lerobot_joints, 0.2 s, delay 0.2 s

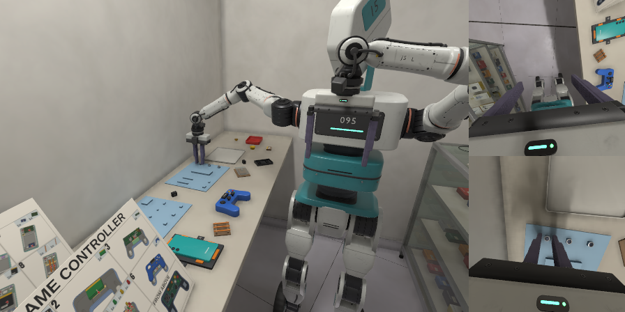R joints 74 133 -116 70 -65 60 -75, -84 -738 24, 0 0 -100, -4 100 0, 27. L joints 125 10 -89 87 124 -98 80, 373 -15 348, 0 0 -100, 0 -100 0, 128. Torso joints 404. Base. Camera 1049 4 611, -84 -39 -38, -42 91 -1
{"right_j1.pos": 74.5, "right_j2.pos": 133.4, "right_j3.pos": -115.8, "right_j4.pos": 70.0, "right_j5.pos": -64.5, "right_j6.pos": 60.1, "right_j7.pos": -74.9, "right_grip.pos": 21, "left_j1.pos": 124.9, "left_j2.pos": 9.5, "left_j3.pos": -89.5, "left_j4.pos": 86.7, "left_j5.pos": 124.2, "left_j6.pos": -97.7, "left_j7.pos": 79.7, "left_grip.pos": 100, "t1.pos": 404.2, "forward.pos": 0.0, "left.pos": 0.0, "turn_left.pos": 0.0}

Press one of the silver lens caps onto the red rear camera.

{"right_j1.pos": 74.0, "right_j2.pos": 133.6, "right_j3.pos": -115.2, "right_j4.pos": 70.3, "right_j5.pos": -64.4, "right_j6.pos": 60.4, "right_j7.pos": -74.9, "right_grip.pos": 9, "left_j1.pos": 124.9, "left_j2.pos": 9.6, "left_j3.pos": -89.5, "left_j4.pos": 86.7, "left_j5.pos": 124.2, "left_j6.pos": -97.7, "left_j7.pos": 79.7, "left_grip.pos": 100, "t1.pos": 404.2, "forward.pos": 0.0, "left.pos": 0.0, "turn_left.pos": 0.0}
